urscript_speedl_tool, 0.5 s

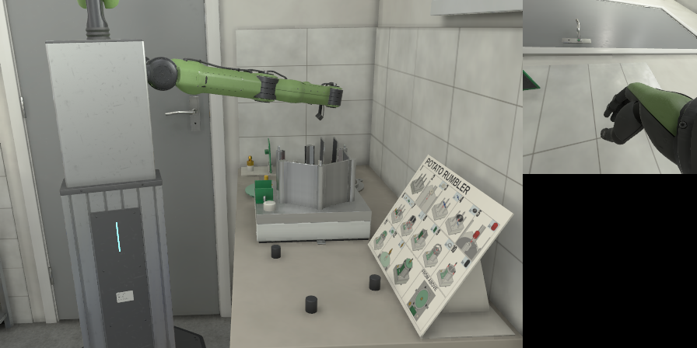R 172 286 1925, 6 41 91, -82 -50 28, 22, tips 15 28 125, 24 65 125, 6 65 125, -10 40 66. Base. Camera 1360, -1 30 95, 100 2 0

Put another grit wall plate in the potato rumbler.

speedl(in_tool([-0.032, -0.061, 0.052, 0.26, -0.18, 0.38]), a=5)
rq_move(196)
set_thumb([0.000, 0.000, 0.000])
set_index([0.000, 0.000, 0.000])
set_middle([0.000, 0.000, 0.000])
set_ring([0.000, 0.000, 0.000])
set_base([0.000, 0.000, 0.000])
